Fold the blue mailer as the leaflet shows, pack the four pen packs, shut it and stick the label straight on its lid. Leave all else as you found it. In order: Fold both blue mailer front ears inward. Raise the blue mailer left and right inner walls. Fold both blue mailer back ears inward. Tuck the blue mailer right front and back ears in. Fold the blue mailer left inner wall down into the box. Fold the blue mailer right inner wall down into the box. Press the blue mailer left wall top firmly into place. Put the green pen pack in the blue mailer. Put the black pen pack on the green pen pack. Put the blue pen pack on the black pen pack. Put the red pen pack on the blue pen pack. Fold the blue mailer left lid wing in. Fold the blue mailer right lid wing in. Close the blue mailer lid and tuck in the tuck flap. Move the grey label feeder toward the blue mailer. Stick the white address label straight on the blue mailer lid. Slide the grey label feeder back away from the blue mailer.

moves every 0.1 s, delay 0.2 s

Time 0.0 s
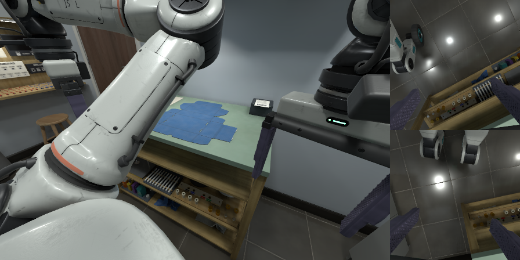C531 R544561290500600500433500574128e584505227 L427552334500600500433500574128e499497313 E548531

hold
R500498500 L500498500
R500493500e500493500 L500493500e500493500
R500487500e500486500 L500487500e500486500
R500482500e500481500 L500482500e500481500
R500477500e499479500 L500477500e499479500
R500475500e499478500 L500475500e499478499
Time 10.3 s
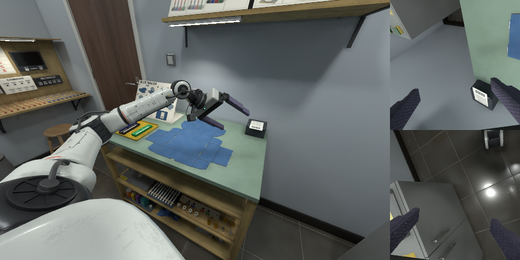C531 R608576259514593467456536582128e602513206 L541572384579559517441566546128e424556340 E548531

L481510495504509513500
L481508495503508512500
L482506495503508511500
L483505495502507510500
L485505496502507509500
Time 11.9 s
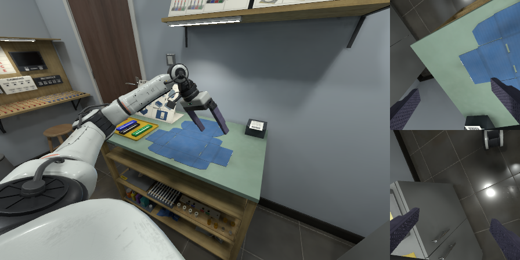C531 R608576259514593467456536582128e602513206 L520580379552586504439534572128e427553341 E548531

hold
B500500503
B500500510
B500500517
B500500524
R500500501 L499500500 B500500531
B500500538
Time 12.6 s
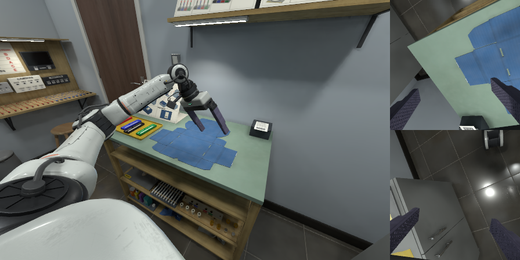C531 R608576259514593467456536582128e602513206 L520580379552586504439534572128e427553341 E548531

R499500501 L499500500 B500500544
B500500550
B500500556
L499500500 B500500561
B500500566
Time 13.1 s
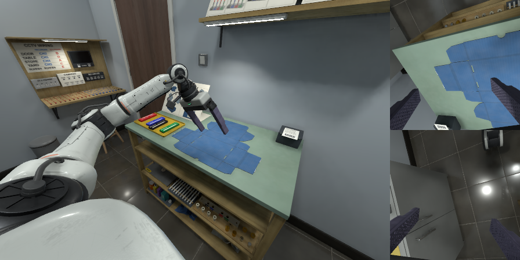C531 R608576259514593467456536582128e602513207 L520580379552586504439534572128e426553341 E548531

B500500570
B500500573
B500500576
B500500578
B500500580
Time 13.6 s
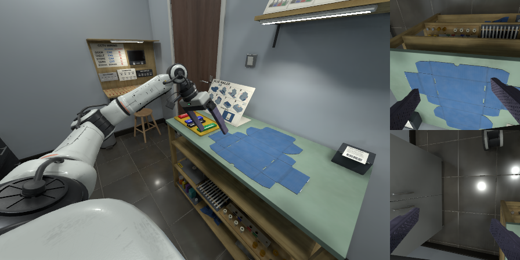C531 R608576259514593467456536582128e602513207 L520580379552586504439534572128e426553341 E548531

B500500581
R500500501 L499500500 B500500582
B500500581
B500500580
B500500578
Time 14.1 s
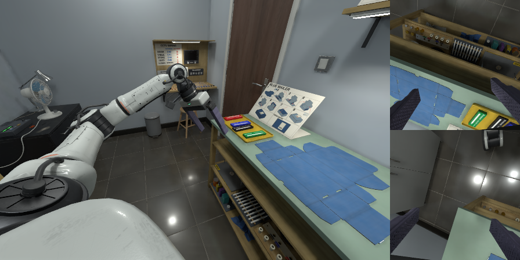C531 R608576260514593467456536582128e602513207 L519580379552585504439534572128e426553341 E548531

R500500499 B500500576
B500500573
L501500500 B500500570
B500500566
B500500561
